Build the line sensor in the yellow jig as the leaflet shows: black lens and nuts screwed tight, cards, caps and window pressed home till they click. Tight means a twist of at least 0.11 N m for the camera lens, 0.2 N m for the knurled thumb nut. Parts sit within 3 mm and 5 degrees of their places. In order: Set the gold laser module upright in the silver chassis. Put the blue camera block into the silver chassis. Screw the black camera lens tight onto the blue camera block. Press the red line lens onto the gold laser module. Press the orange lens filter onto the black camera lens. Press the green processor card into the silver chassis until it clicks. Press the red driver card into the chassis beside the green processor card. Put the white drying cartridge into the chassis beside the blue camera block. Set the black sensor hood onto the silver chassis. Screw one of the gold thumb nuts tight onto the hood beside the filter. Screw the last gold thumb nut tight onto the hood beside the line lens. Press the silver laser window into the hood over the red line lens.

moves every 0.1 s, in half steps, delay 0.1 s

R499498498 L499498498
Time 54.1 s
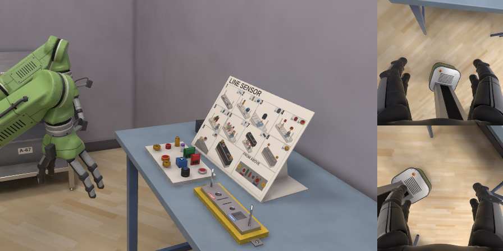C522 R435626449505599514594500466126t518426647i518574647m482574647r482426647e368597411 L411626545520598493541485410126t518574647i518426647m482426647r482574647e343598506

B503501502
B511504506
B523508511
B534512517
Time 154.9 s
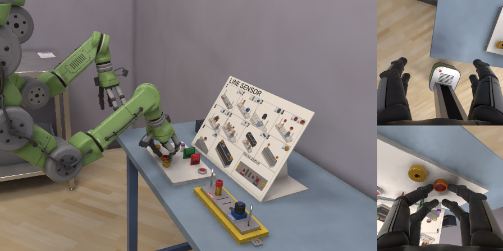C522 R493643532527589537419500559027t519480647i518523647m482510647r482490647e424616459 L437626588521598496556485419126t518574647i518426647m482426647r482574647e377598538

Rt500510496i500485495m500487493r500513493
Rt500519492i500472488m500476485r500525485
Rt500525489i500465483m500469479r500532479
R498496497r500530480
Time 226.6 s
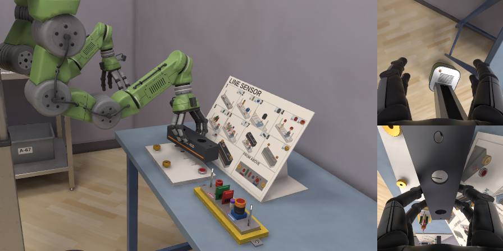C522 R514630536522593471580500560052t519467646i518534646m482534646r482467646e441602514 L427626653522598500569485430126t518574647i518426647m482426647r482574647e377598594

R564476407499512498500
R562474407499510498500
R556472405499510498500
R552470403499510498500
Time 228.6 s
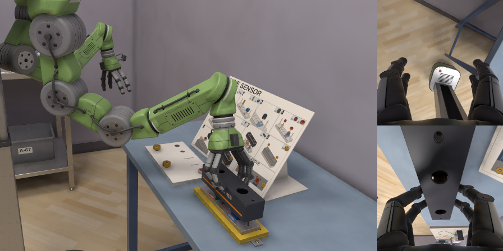C522 R537630462517593467590500544052t519467646i518534646m482534646r482467646e457604492 L427626653521598500569485430126t518574647i518426647m482426647r482574647e377598594

R498496501500500500500
hold
hold
hold
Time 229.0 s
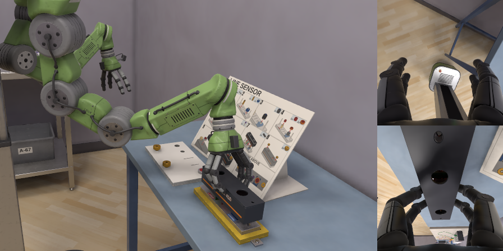C522 R537630462516593467590500544052t519467646i518534646m482534646r482467646e457605492 L427626653521598500569485430126t518574647i518426647m482426647r482574647e377598594

hold
hold
R495496503
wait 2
R498496501
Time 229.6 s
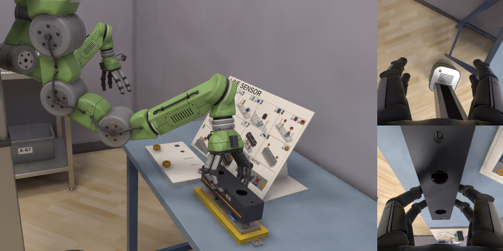C522 R537630462517593467590500544052t519467646i518534646m482534646r482467646e457605492 L427626653521598500569485430126t518574647i518426647m482426647r482574647e377598594

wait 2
R497500502
R498502504
R498504504
R498506501
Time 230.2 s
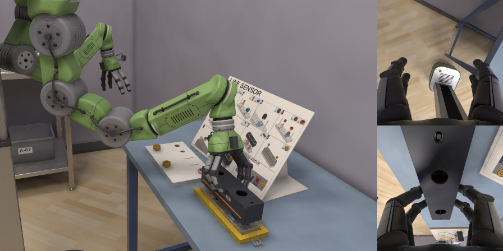C522 R537631463516593467590500544052t519467646i518534646m482534646r482467646e457605492 L427626653521598500569485430126t518574647i518426647m482426647r482574647e377598594

R497506499
R497506499
hold
hold
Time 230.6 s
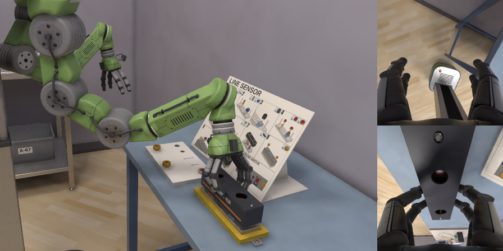C522 R537634463516593467590500544052t519467646i518534646m482534646r482467646e456606492 L427626653521598500569485430126t518574647i518426647m482426647r482574647e377598594

hold
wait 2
R498502501
R498506501
R498508501m501462486r501535488
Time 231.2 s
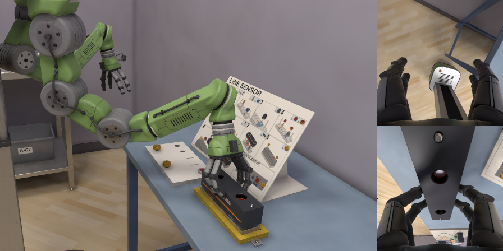C522 R537634463516593467590500544052t519467646i518534646m482534646r482467646e456606492 L427626653521598500569485430126t518574647i518426647m482426647r482574647e377598594

R497506499
R496506500
hold
hold
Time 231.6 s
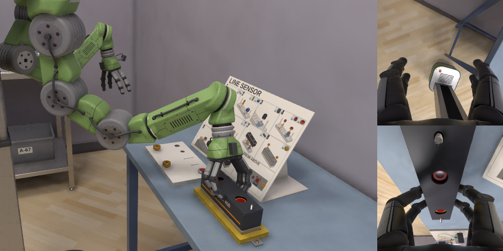C522 R537636463517593467590500544052t519467646i518534646m482534646r482467646e456607492 L427626653521598500569485430126t518574647i518426647m482426647r482574647e377598594

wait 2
R498502501t500513497i500480496m500480495r500519496
Rt500499500i500499500m500499500r500501500
Ri500501500m500501500r500499500
Rt500499500i500501500m500501500r500499500
Rt500499500i500501500m500501500r500499500
R497500499t500498500i500502500m500502500r500498500
Rt500491500i500509500m500509500r500491500
